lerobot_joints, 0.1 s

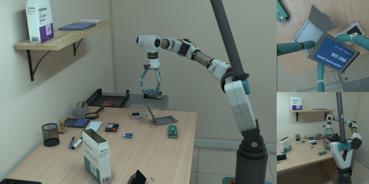R joints 132 35 -88 93 -70 103 -72, 567 -76 178, -1 1 -100, 68 -73 -1, 59, tips 0 -25 196, 39 17 199, -38 15 199. Torso joints 117. Base. Camera 176 1704 825, 25 -91 -33, -97 -25 -3
{"j1.pos": 132.5, "j2.pos": 34.6, "j3.pos": -88.1, "j4.pos": 93.2, "j5.pos": -69.9, "j6.pos": 103.1, "j7.pos": -71.6, "grip.pos": 34, "thumb_x.pos": 0.0, "thumb_y.pos": -24.9, "thumb_z.pos": 196.2, "index_x.pos": 38.6, "index_y.pos": 16.6, "index_z.pos": 198.6, "middle_x.pos": -37.8, "middle_y.pos": 15.2, "middle_z.pos": 198.6, "t1.pos": 117.0, "forward.pos": 0.0, "left.pos": 0.0, "turn_left.pos": 0.0}

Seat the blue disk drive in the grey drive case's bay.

{"j1.pos": 131.7, "j2.pos": 35.2, "j3.pos": -85.7, "j4.pos": 97.7, "j5.pos": -68.8, "j6.pos": 103.8, "j7.pos": -88.1, "grip.pos": 25, "thumb_x.pos": 0.0, "thumb_y.pos": -18.9, "thumb_z.pos": 194.2, "index_x.pos": 0.6, "index_y.pos": 8.6, "index_z.pos": 189.6, "middle_x.pos": 0.2, "middle_y.pos": 7.2, "middle_z.pos": 188.6, "t1.pos": 116.3, "forward.pos": 0.0, "left.pos": 0.0, "turn_left.pos": 0.0}
